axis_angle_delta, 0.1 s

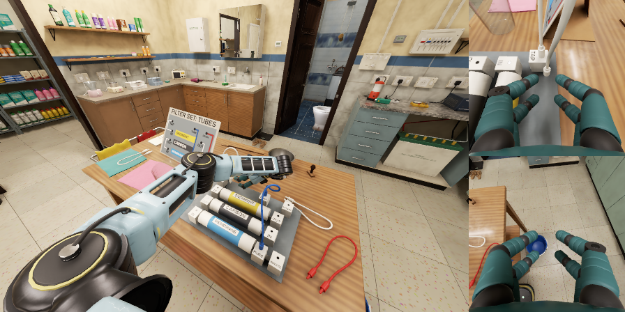R 538 -380 311, 67 -1 -74, -1 -100 0, 26, tips 18 -21 131, 19 21 131, -19 21 131, -19 -20 131. L 568 350 75, -7 76 -65, 100 9 0, 24, tips 19 20 131, 19 -20 131, -19 -20 131, -19 20 131. Base. Head 37 34. Camera 125 52 570, 66 50 -57, 60 -80 0

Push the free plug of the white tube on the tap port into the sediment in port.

right position: 0.0 0.0 0.0; index: 0.0 0.0 0.0; middle: 0.0 0.0 0.0; ring: 0.0 -0.1 0.0
left position: 0.2 1.1 -1.4; rotation: 0.33 0.07 0.94 3.5; gripper: 2.4; thumb: 0.0 0.0 0.0; index: 0.0 0.0 0.0; middle: 0.0 0.0 0.0; ring: 0.0 0.0 0.0
base: 0.0 0.0 0.0
head: -0.1 0.1
